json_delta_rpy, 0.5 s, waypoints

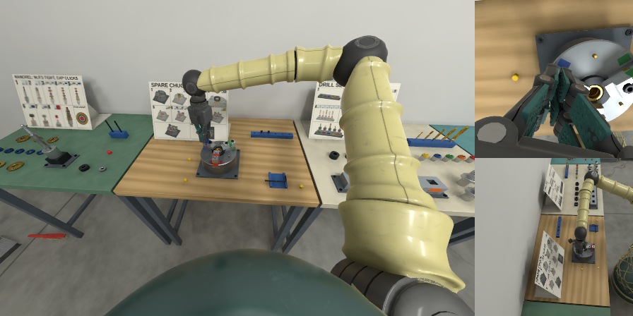R 720 -28 990, 0 0 -100, -65 -76 0, 3. Base. Head -15 45. Camera 129 -22 1426, 68 -18 -71, -26 -97 0

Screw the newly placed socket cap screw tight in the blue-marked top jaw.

{"arm": {"position": {"x": -0.2, "y": 0.0, "z": -0.3}, "rotation": {"roll": 0.1, "pitch": 0.0, "yaw": -27.0}, "grip": 0.16}, "base": {"forward": 0.1, "left": 0.0, "turn_left": 0.0}, "head": {"pan": 0.1, "tilt": 0.0}}
